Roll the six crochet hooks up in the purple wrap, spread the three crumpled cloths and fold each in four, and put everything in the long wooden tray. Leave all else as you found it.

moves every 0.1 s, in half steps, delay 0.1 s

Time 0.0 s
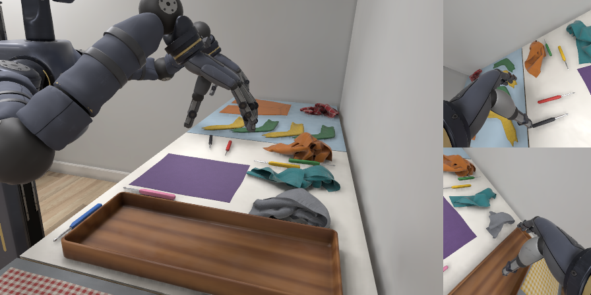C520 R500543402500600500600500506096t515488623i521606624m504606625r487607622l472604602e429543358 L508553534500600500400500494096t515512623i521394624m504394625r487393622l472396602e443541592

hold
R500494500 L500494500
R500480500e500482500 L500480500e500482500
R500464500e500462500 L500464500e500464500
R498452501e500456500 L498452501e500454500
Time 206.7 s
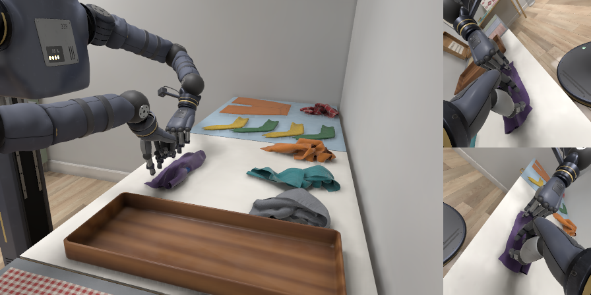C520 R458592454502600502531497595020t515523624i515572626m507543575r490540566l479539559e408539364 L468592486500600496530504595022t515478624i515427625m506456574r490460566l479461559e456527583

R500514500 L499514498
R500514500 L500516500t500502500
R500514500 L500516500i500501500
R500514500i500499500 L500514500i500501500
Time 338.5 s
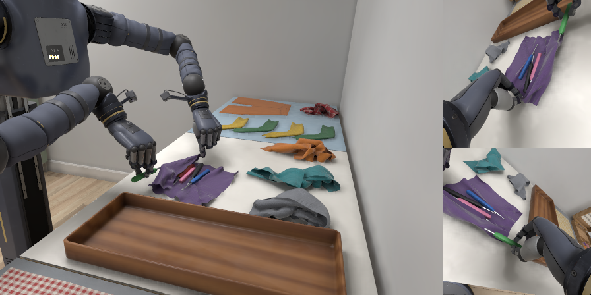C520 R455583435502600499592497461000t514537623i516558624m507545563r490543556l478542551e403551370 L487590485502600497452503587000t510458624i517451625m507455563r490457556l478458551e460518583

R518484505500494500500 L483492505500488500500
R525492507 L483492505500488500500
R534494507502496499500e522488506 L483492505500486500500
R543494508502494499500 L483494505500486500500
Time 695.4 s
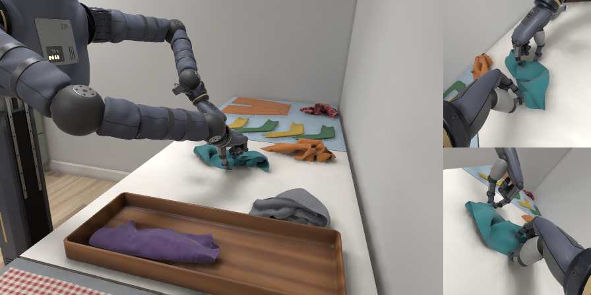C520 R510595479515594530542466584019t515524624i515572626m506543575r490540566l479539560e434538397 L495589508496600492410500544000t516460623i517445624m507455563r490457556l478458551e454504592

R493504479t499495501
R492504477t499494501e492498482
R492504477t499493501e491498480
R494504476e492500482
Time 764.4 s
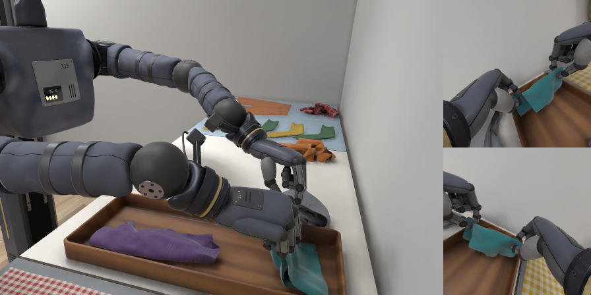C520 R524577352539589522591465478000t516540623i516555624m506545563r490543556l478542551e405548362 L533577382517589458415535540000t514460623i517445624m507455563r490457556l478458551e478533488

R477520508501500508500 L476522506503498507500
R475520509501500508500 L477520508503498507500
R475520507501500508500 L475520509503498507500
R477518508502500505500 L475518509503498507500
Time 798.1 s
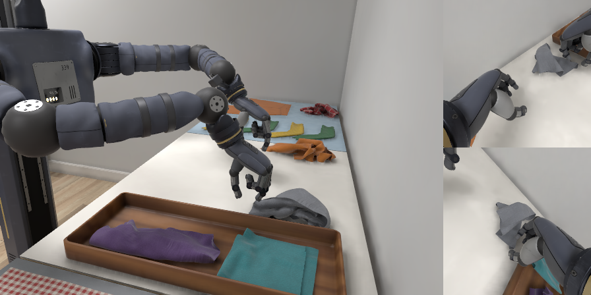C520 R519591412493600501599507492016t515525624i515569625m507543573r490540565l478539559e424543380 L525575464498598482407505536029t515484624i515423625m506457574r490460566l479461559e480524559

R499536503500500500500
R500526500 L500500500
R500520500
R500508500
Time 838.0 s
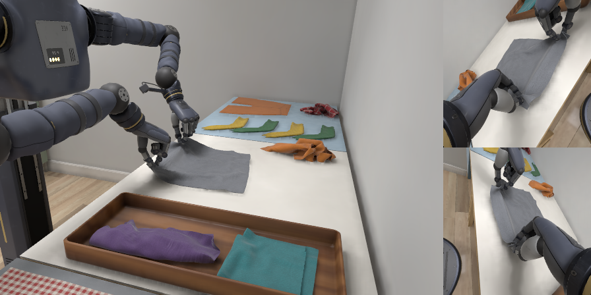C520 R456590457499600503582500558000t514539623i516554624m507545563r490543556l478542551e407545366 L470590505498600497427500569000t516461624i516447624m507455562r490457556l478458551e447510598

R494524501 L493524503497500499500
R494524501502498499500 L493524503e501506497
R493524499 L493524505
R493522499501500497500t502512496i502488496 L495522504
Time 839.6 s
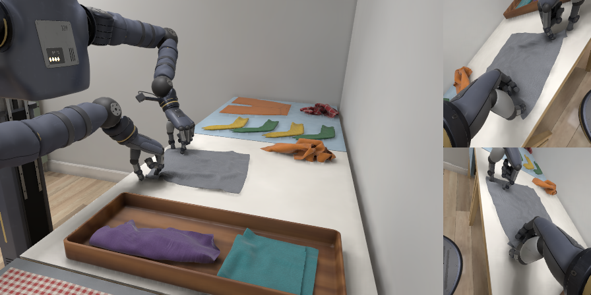C520 R452596455500600504581498558019t515525624i515575625m506543574r490540566l479539559e400548365 L466596508499600496427502569025t515483624i515430625m507456574r490459565l478461560e444512599

R497502497t500488500i500509500 L495502504t501509500i500494500
R497502497t500490500 L495502504
Rt500492500 Lt500503500
Ri500501500 Lt500500501i500502500
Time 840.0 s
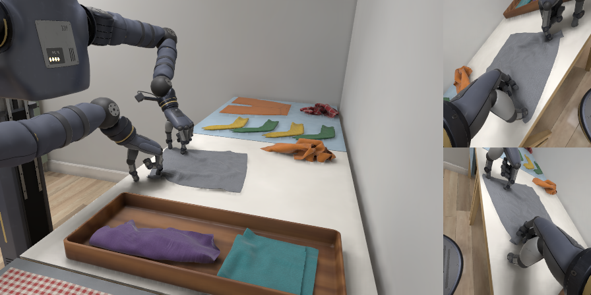C520 R451596455500600504581498558034t515515624i515583625m506543574r490540566l479539559e400548364 L466597509498600496427501569035t515490624i515424625m507456574r490459566l479461560e444512599

Ri500498500 Lt500490500i501508499m500500499r500500499l500500499
Rt500499500i500497500 Lt501483499i502514498m500500497r500500497l500500497
Rt499500500i500495500 Lt501479498i502516497l501500497
Rt499501500i500495500 Lt501485498i501510498m500500497r500500497
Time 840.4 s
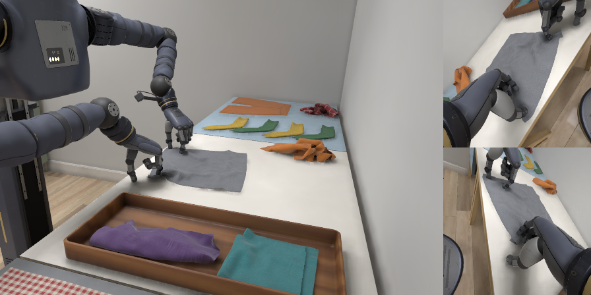C520 R451596455500600504581498558035t515512624i515581625m506543574r490540566l479539559e400548364 L465597509498600496427501569015t516476623i517437624m507456571r490459564l478461557e444512600

Rt499502500i500495500 Lt500494500i500504500m500500497r500500497l501499498
Rt499503500 Lt500500501i499499501m500500497l501499498
Rt500504500i500497500 Lt499502501i499498501m500500497r500500497l500500498
Rt500504500 Lm500500497l500500498
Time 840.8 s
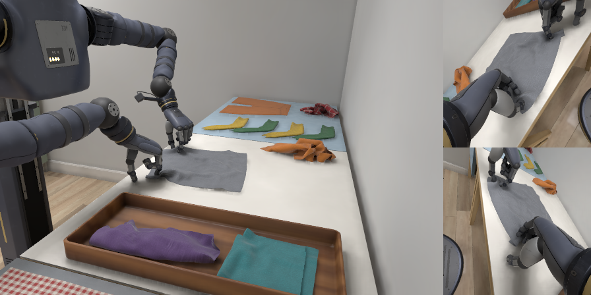C520 R451596455500600504581498558032t515514624i515577625m506543574r490540566l479539559e400548364 L466597509499600496427501569007t516470623i517440624m507456568r490459561l479460555e444512599

Rt500504500i500498500 Li499499501m500500499r500499498
Rt500504500 Lt499503501i499499501m500500501r500499500l500500501
Li499499501m500500503r500499502
Rt500503500 Lr500500503l500500503
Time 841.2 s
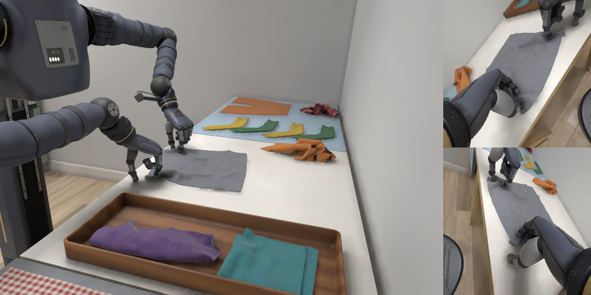C520 R451596455500600504581498558028t515517624i515576625m506543574r490540566l479539559e400548364 L466597509499600496427502569009t515471623i515438625m507456567r490459560l479460554e444512599

Lm499500503
Lm499500503r500501502l501501502
R500498500 L501498502
R499490498i501500500 L501490502t500505501i500496501m500500502r500500502l500500501
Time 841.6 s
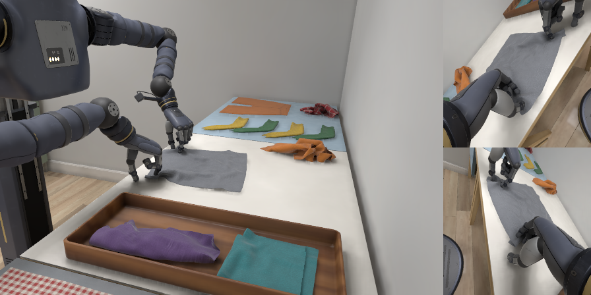C520 R451596455500600504581498558026t515519624i515575625m506543574r490540566l479539559e400548364 L466596509498600496427501569011t515472624i515437625m506457571r490460563l479461557e443512600

R499482498t500499500i500501500e508486494 L501482502i500494500m500500502r500500502l500500502
R499476498t500498500 L501476502t500510500i500486500m500500502r500500502
R500474496501504502500 L502476504500498500500t500503500i500494500m500500502
R503474492503514501500t500498500i500501500 L506476508498490501500t500507500i499491500r500500501
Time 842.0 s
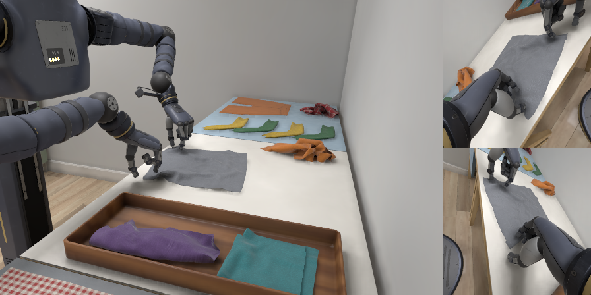C520 R451591454499600504583498556028t515517624i515576625m506543574r490540566l479539559e401545363 L466591509498600496426502568023t515480624i515426626m506457574r490460565l479461559e441510601

R505474487503524501500 L514474516496484502500t500503500i499497500
R508474479503526503500 L524472524496480502500t500505500i500496500
R514474472505526502500 L530474533496480502500i500497500
R519474463505528502500 L538474542495482504500
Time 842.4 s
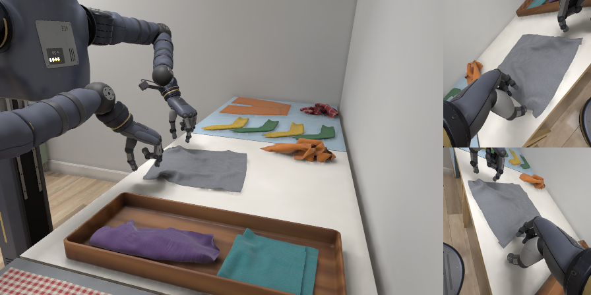C520 R453586450499600507591498541029t515516624i515577625m506543574r490540566l479539559e400545362 L470586514498600493418502558030t515484624i515422626m506457574r490460566l479461559e435508605

R522472455503528503500 L546472550495482504500t500502500
R525470452503528501500 L552470554496480502500
R523474457503524501500 L549474551498482501500
R513486475503512501500 L528486529
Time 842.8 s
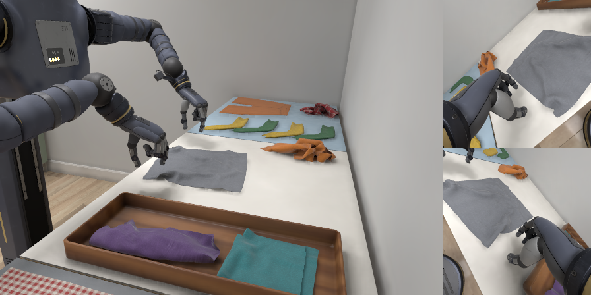C520 R459579440499599511598498520029t515516624i515577625m506543574r490540566l479539559e397541358 L482580526497599490411502545032t515486624i515421625m506457574r490460566l479461559e426504609

L508496508
L500500500500500500500
hold
hold
R529504511497514499500t501501500i500499500 L495506485502492499500t500499500
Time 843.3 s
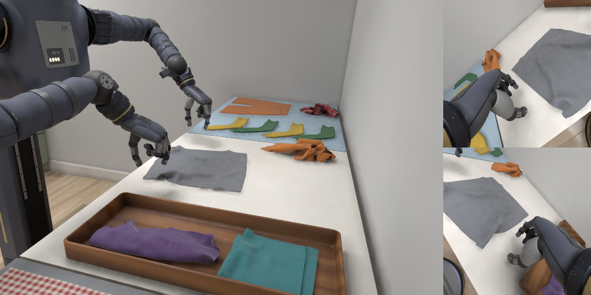C520 R459579439499599511598498520029t515516624i515577625m506543574r490540566l479539559e396541358 L482580526497599490411502545032t515486624i515421625m506457574r490460566l479461559e426504609

R557510521496526500500t500504500i500497500m500500499 L491514469504484500500i500501500
R565516524496530500500t500502500i500498500m500500499 L492520466504482500500
R557520521496530500500t500506500i500495500r500500499e552522554 L494524467504482498500t500499500
R544524520496530500500t500499500i500501500m500500501r500501500e545520552 L492526471504482498500t501494500i501505500m500500499r500500499e560514467
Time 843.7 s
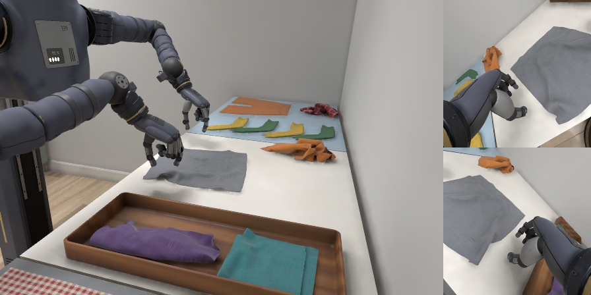C520 R471583444501600508600499499025t515519624i515574625m506543574r490540566l479539559e408547369 L480584520498600492406501533031t515485624i515422625m506457574r490460566l479461559e436507605

R535528520496530500500t500505500i500495500m500500499r500500499 L491526474505482498500t500498500i500502500m500500501r500500501
R526532519494530501500t500499500i499500500m500500501r500500501 L494528476505480498500t500495499i500506499m500500499r500500499
R519534518496528500500i500499500 L495534478504482498500t500501500i500499500m500500501r500500501
R509540516497516499500t500499500 L496540482502490499500i500499500
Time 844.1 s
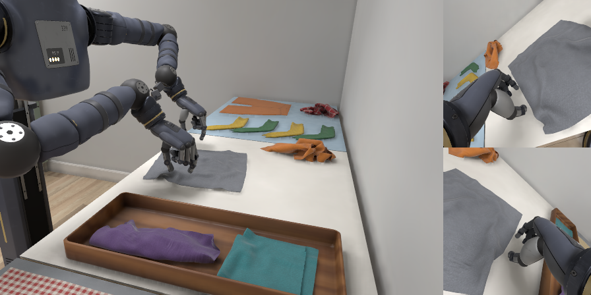C520 R477588447502600504598499480021t515521624i515572625m506543574r490540566l479539559e415552380 L479589515501600495402502521024t515481624i515426625m506457574r490460566l479461559e448511597

R504546514 L494540487
R501532506 L495528493
R499516503 L499514498
R500506500 L500506500
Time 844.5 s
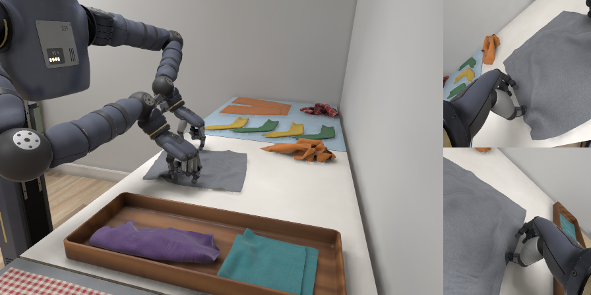C520 R478596449502600503597498475023t515520624i515573625m506543574r490540566l479539559e414555383 L478596513501600496402502518027t515482624i515424625m506457575r490460566l479461559e451515594

R500504500 L500504500
R500504496500498500500
R499504492500494500500 L501504502t500501500
R500504489500492500500t500499500 L502504504
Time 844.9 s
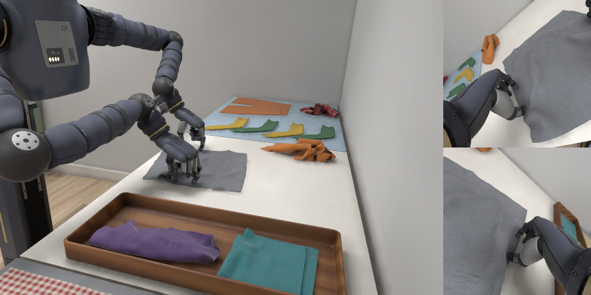C520 R478596449502600503597498476022t516521624i515573625m506543574r490540566l479539559e413555382 L478596513501600496402501518027t515482624i515424625m506457575r490460566l479461559e451515593

R500504489500492500500 L500504504
R500504489498490501500 L500504504
R498504490498490501500e496488482 L501504506
R497504488500492500500t498499500
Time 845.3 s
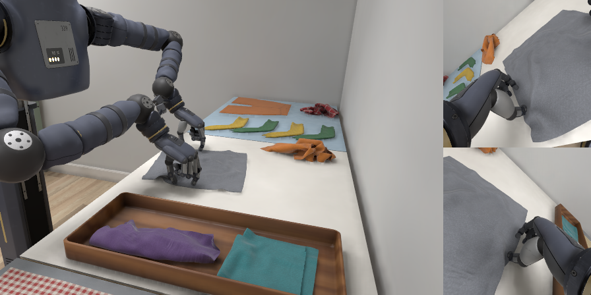C520 R478596447502600503599499484023t516520624i515573625m506543574r490540566l479539559e412553379 L478596513501600496402501518027t516482624i515424625m506457575r490460566l479461559e450515594

R498504490500492500500t498499501
R500504489500492500500 L502504505
R500504489500492500500t498499501
R499504492t497499500 L500504504t498502501
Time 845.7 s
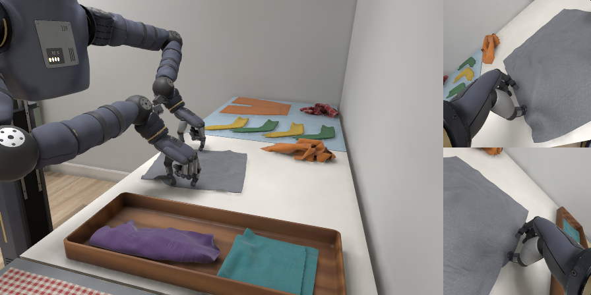C520 R478596445502600504599499488023t516520625i515573625m506543574r490540566l479539559e411552376 L478596514501600496402501518027t516482624i515424625m506457575r490460566l479461559e450515594

hold
R499504498497498499500
hold
Lt498502500
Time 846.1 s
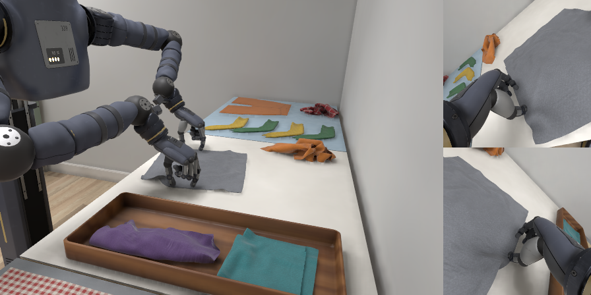C520 R478596445502600503600498490023t515520625i515573625m506543574r490540566l479539559e411552376 L478596514501600496402501518027t516482625i515424625m506457575r490460566l479461559e450515595

R499504498500500500500 Lt497503500
R499500498i500501500 L501502502
R499492498 L501492502
R502484499t499498500i500501500 L503484501i500499500
R503480501t501499500 L504482500t501500500
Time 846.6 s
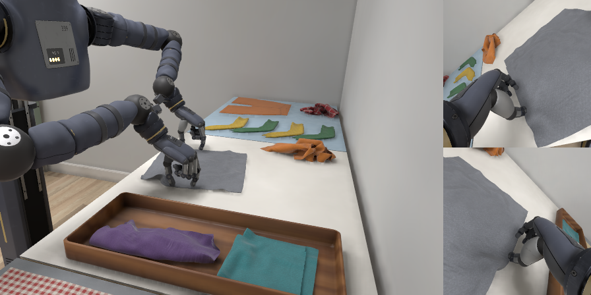C520 R478594445502600503600498490025t513519625i515574625m506543575r490540566l479539559e411551375 L479594514501600496402501518030t513485625i515424625m506457575r490460566l479461559e449514595

R503486503t502498500i500502500 L512486497
R510494502498502501500 L527494492502498499500e518492486
R517500504498504501500t501498500i500503500 L541498489503496501500t501499500
R519500505498504501500 L545500487503494501500
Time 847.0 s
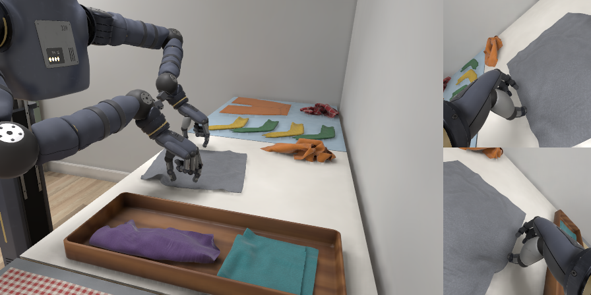C520 R480593445502600502599499488028t515517625i515577625m506543575r490540566l479539559e413550377 L485593512500600497401501516029t515484625i515423625m506457575r490460566l479461559e452513593

R515500504498504501500 L535500491
R508498503 L518500496
hold
hold
